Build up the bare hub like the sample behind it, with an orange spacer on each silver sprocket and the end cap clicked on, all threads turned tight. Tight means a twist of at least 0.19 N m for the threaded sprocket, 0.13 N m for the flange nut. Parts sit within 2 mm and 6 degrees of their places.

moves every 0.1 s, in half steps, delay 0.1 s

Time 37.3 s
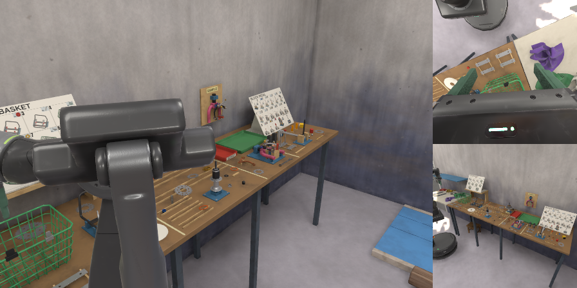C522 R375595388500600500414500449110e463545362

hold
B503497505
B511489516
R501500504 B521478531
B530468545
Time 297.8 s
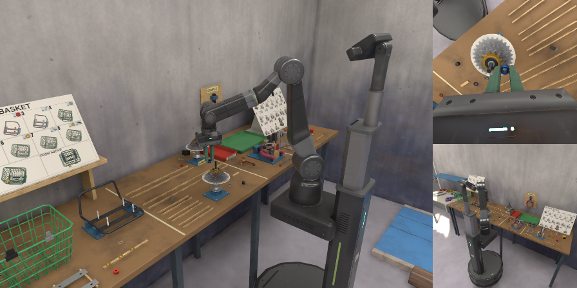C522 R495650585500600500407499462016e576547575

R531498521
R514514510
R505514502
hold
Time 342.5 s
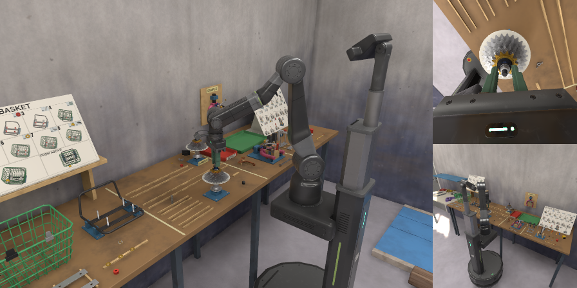C522 R499659587500600500457500590025e574548576

R502496499500450500500
R502494499500408500500
R503496501500390500500
R501498502498386501500
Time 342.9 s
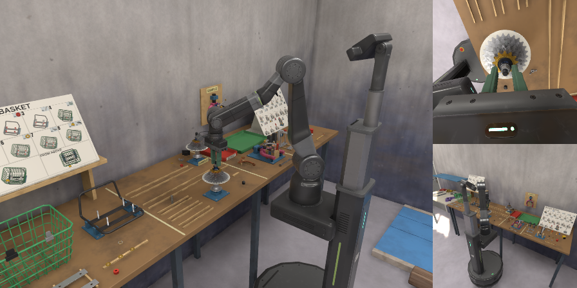C522 R499658587501600500421500561025e575548576

R501498502498384501500
R500498500500384500500
R502498499500386500500
R502500499500386500500
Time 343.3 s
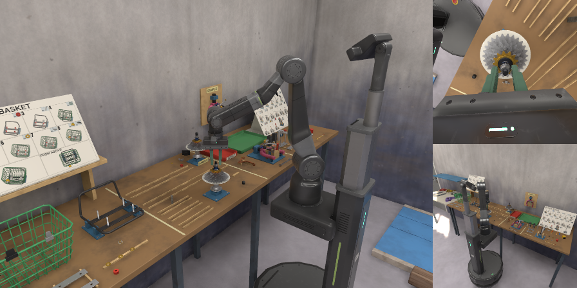C522 R499658587500600500402500479025e575548576

R503500501500384500500
R503500501500384500500
R503498501498384501500
R501498502498386501500
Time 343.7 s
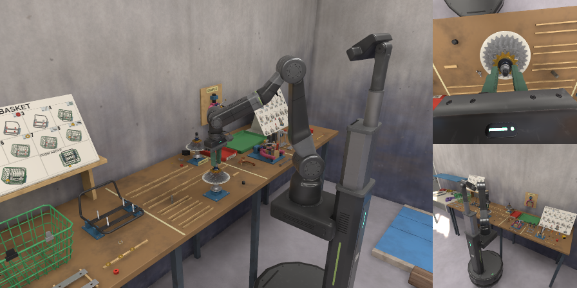C522 R499658587500600500454500411025e575548576

R501500502500386500500
R502500499500384500500
R502498499500384500500
R503498501501386502500
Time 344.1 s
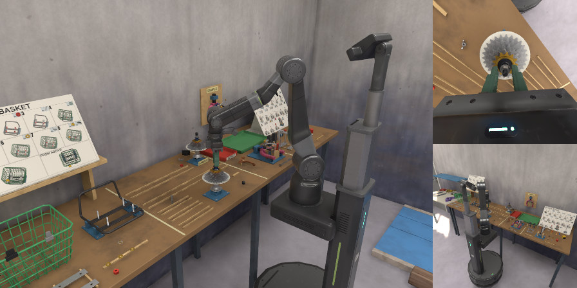C522 R499658587500600500538499407025e575548576

R503500501501386502500
R502500499500384500500
R500500500500384500500
R501498502500384500500
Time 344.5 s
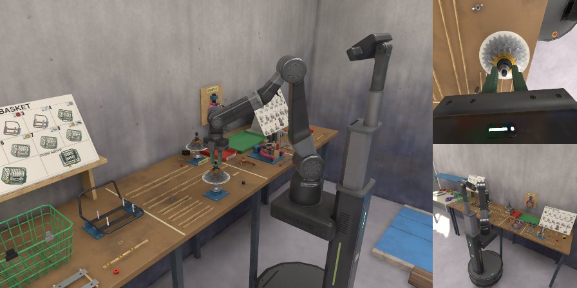C522 R499658587500600500595500470025e575548576

R503498501500386500500
R503498501500386500500
R502500499500384500500
R500500500500392500500
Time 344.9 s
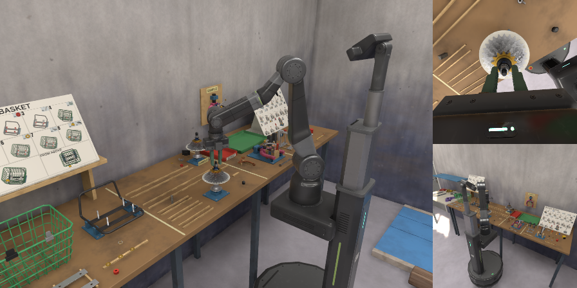C522 R499658587500600500585500553025e575548576

R501502502500434500500
R503502501500476500481
R503502501
hold
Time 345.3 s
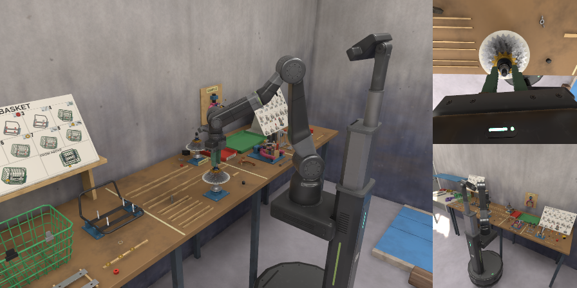C522 R499659587501600500556499583024e574548576

R503500501
hold
hold
R503500501500550500500
R503500501500598500500
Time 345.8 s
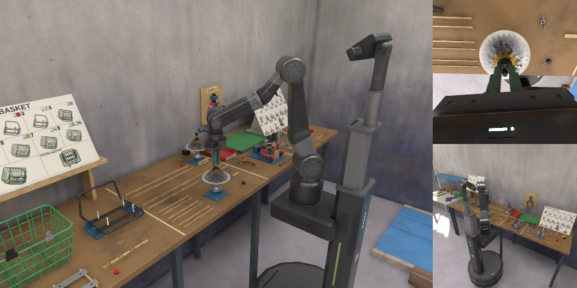C522 R499659587500600500568500574014e574548576

R503500501500612500500
R503500501500612500500
R503500503500614500500
R503500503500614500500
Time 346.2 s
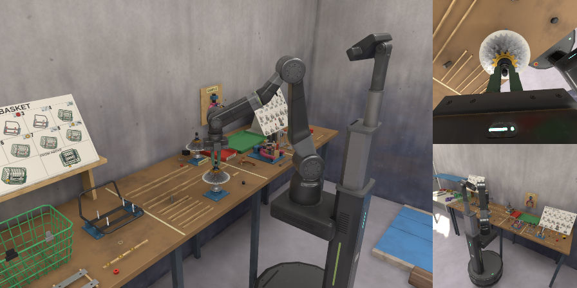C522 R499659587500600500600500497014e574548576

R503500503500614500500
R505500502500614500500
R505500502502614499500
R505500502502614499500
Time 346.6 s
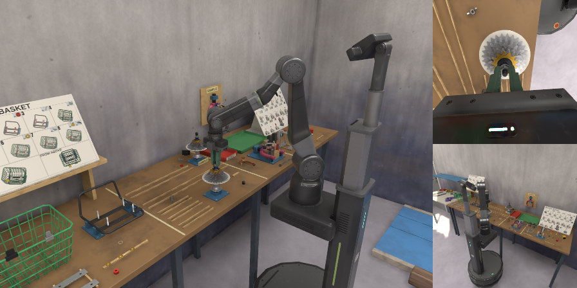C522 R499659587500600500563500422014e575548576

R505500502500614500500
R505500502500614500500
R504500501499614498500
R504500501499614498500
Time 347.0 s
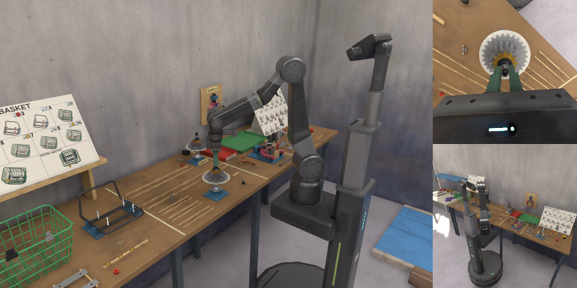C522 R499659587500600500482500402014e574548576

R504500501500614500500
R504500501500614500500
R504500501500614500500
R504500501500614500500
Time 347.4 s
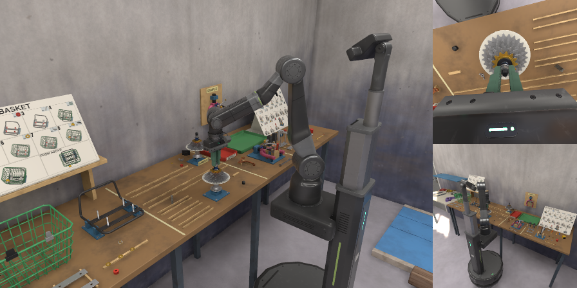C522 R499659587500600500413500450014e574548576

R504500501500614500500
R504500501500608500500
R503500501500568500500
R504500501500526500500
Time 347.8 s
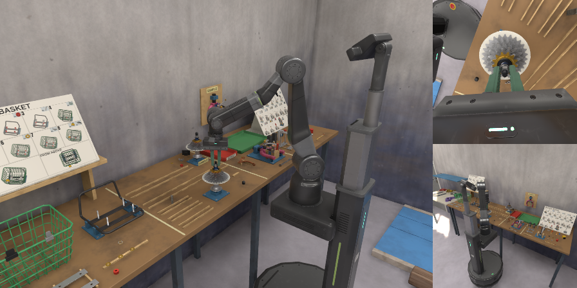C522 R499659587500600500402500518017e574548575

hold
hold
R504500501499500498510
R504500501499500498509
hold
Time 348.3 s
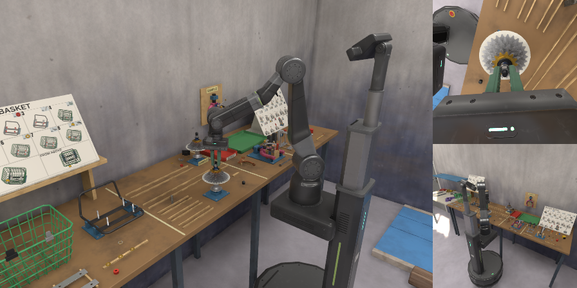C522 R499659587500600500402500521017e574548576

hold
R501496502
R501474502
R503454503501498502500
